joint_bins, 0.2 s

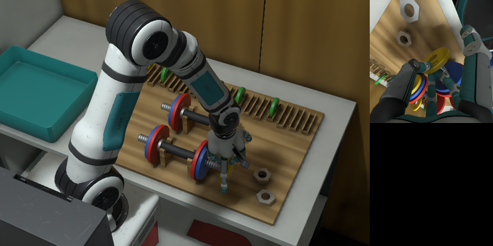R joints 24 22 131 13 19 -127, 456 -155 125, 17 1 -99, -1 100 0, 7, tips 0 -11 146, 89 -29 145, 6 10 146, -6 10 146, -89 -29 145. Torso joints 737. Base. Camera -482 -537 1354, 60 33 -73, 45 -89 -3

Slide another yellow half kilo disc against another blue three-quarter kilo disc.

125 128 129 128 127 131 16 128 128 128 128 128 128 128 128 128 128 128 128 128 128 128 128 128 128 128
